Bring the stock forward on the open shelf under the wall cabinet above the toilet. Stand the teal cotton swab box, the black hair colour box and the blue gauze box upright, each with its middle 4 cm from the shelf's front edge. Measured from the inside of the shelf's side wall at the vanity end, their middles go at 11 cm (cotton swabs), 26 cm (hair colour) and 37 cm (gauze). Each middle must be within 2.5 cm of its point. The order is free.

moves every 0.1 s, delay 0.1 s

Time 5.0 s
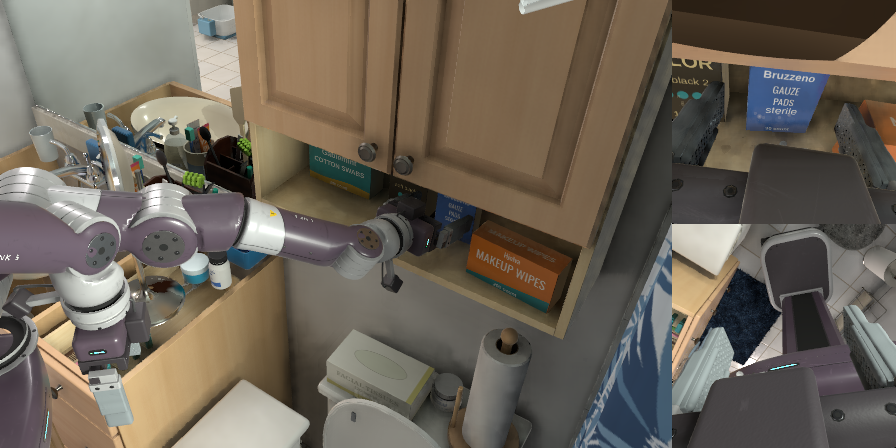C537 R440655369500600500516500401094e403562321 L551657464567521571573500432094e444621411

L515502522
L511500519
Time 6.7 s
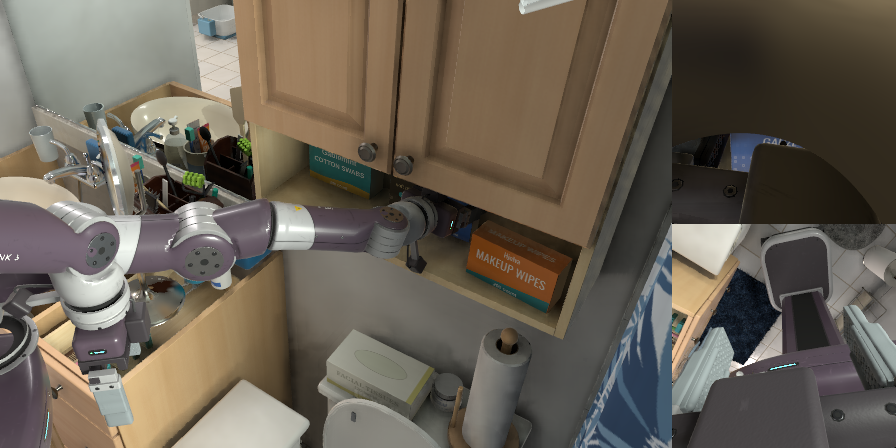C537 R440655369500600500516500401094e403562321 L561657474567521571573500432078e453634418

hold
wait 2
Re507501501 L485500489e501490490
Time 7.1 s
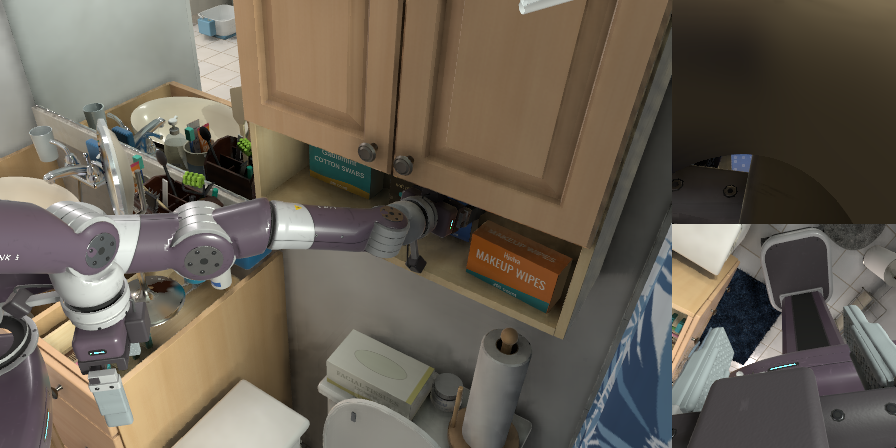C537 R440655369500600500516500401094e403562321 L561656474567521571573500432078e453633418

L479500478e496478484
L475499472
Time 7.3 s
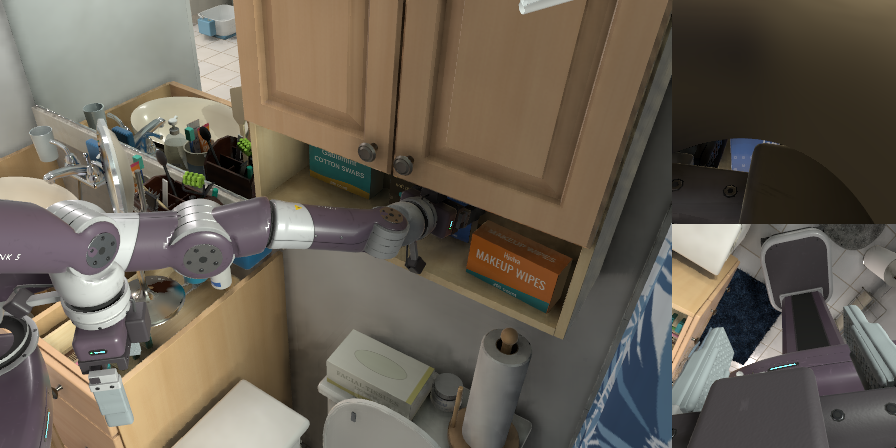C537 R440655369499600499516499401094e403562321 L561657473567521571573500432078e452630417

L473500469500500500500
L475502473
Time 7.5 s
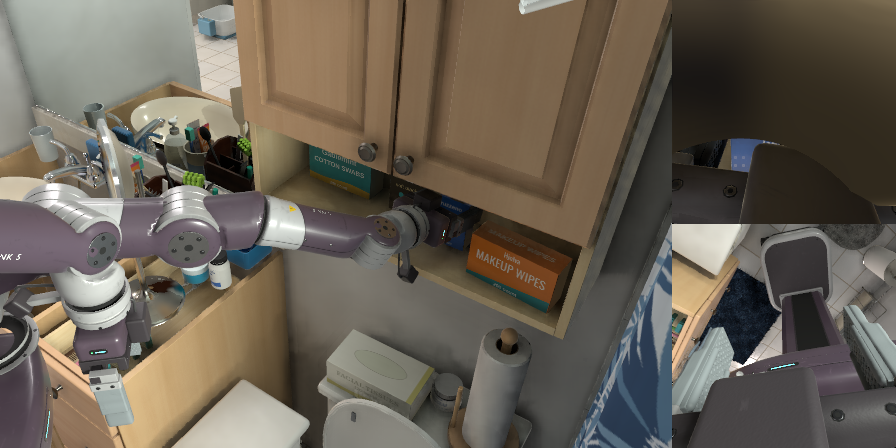C537 R440655369499600499516500401094e403562321 L556656466567521571573500431078e449623413

L483504482
L490505492
